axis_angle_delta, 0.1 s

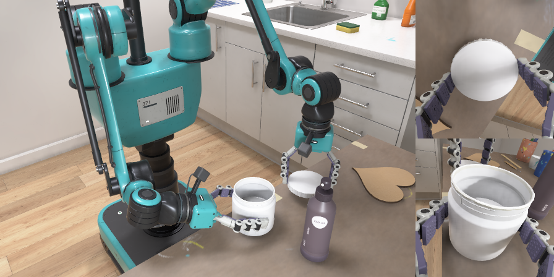R 640 -78 48, 33 90 -27, 94 -34 0, 97. L 655 96 44, 0 0 -100, -81 -59 0, 97. Camera 1085 -526 608, -69 51 -51, 60 80 -3

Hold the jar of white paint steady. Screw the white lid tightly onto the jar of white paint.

right position: 0.0 0.0 -0.1; rotation: -0.71 -0.05 -0.70 0.1; gripper: 8.0
left position: -0.3 -2.5 5.1; rotation: 0.02 0.03 1.00 2.0; gripper: 8.6
